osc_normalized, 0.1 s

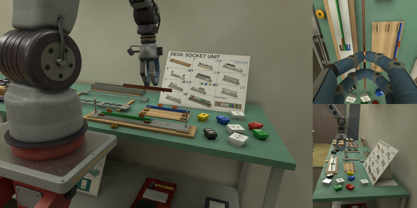R 698 -118 160, 0 -11 -99, 100 0 0, 0, tips 18 -6 145, 18 6 146, -18 4 145, -18 -5 145. Base. Camera -65 -368 322, 91 27 -30, 30 -95 4

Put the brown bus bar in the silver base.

[-0.131, 0.097, 0.009, 0.000, 0.000, 0.000, 1.00, 0.000, 0.000, 0.000, 0.000, 0.000, 0.000, 0.000, 0.000, 0.000, 0.000, 0.000, 0.000, 0.000, 0.000, 0.000]
